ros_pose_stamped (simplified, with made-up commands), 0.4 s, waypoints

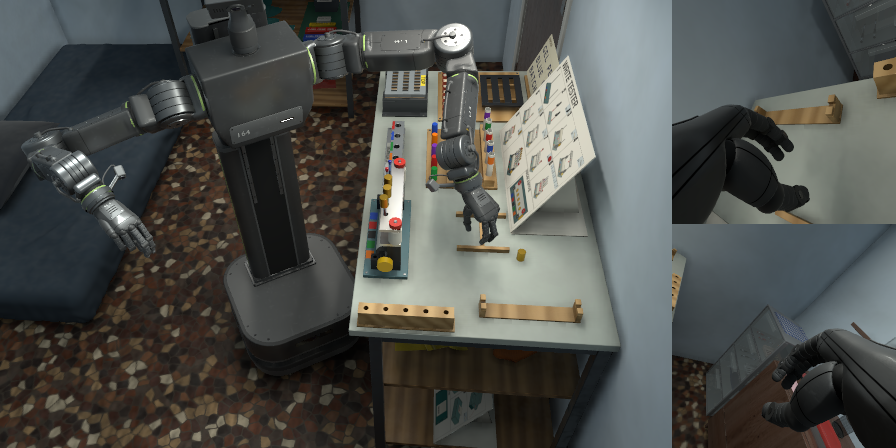R 440 -366 291, 31 14 -94, 85 40 34, 21, tips 13 22 105, 20 56 105, 6 57 105, -8 34 55, -18 32 50. L 587 338 127, -1 -1 -100, -97 -25 1, 35, tips 12 -16 105, 20 -63 105, 5 -63 105, -8 -33 55, -18 -33 50. Base. Camera 1366 -271 1190, -65 22 -72, 40 92 -7
right_pose: {position: {x: 0.4396, y: -0.3663, z: 0.2907}, orientation: {x: 0.530, y: 0.830, z: 0.145, w: 0.094}}
right_gripper: {position: 0.0214}
right_thumb: {thumb_x: 0.0126, thumb_y: 0.0224, thumb_z: 0.1049}
right_index: {index_x: 0.0195, index_y: 0.0561, index_z: 0.1054}
right_middle: {middle_x: 0.0055, middle_y: 0.0567, middle_z: 0.1054}
right_ring: {ring_x: -0.0081, ring_y: 0.0339, ring_z: 0.0554}
right_little: {little_x: -0.0175, little_y: 0.0325, little_z: 0.0497}
left_pose: {position: {x: 0.5866, y: 0.3383, z: 0.1269}, orientation: {x: 0.792, y: -0.611, z: -0.001, w: 0.004}}
left_gripper: {position: 0.0348}
left_thumb: {thumb_x: 0.0123, thumb_y: -0.0156, thumb_z: 0.1049}
left_index: {index_x: 0.0199, index_y: -0.0633, index_z: 0.1053}
left_middle: {middle_x: 0.0051, middle_y: -0.0628, middle_z: 0.1053}
left_ring: {ring_x: -0.0079, ring_y: -0.0334, ring_z: 0.0554}
left_little: {little_x: -0.0178, little_y: -0.0326, little_z: 0.0500}
base: {forward: 0.0000, left: 0.0000, turn_left: 0.000}

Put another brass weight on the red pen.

right_pose: {position: {x: 0.4398, y: -0.3660, z: 0.2911}, orientation: {x: 0.530, y: 0.830, z: 0.145, w: 0.094}}
right_gripper: {position: 0.0215}
right_thumb: {thumb_x: 0.0126, thumb_y: 0.0225, thumb_z: 0.1049}
right_index: {index_x: 0.0194, index_y: 0.0562, index_z: 0.1058}
right_middle: {middle_x: 0.0055, middle_y: 0.0574, middle_z: 0.1053}
right_ring: {ring_x: -0.0081, ring_y: 0.0339, ring_z: 0.0557}
right_little: {little_x: -0.0182, little_y: 0.0325, little_z: 0.0490}
left_pose: {position: {x: 0.6169, y: 0.4595, z: 0.0630}, orientation: {x: 0.706, y: -0.709, z: 0.000, w: 0.002}}
left_gripper: {position: 0.0347}
left_thumb: {thumb_x: 0.0124, thumb_y: -0.0154, thumb_z: 0.1049}
left_ring: {ring_x: -0.0079, ring_y: -0.0334, ring_z: 0.0553}
left_little: {little_x: -0.0176, little_y: -0.0327, little_z: 0.0496}
base: {forward: -0.0001, left: 0.0000, turn_left: 0.000}
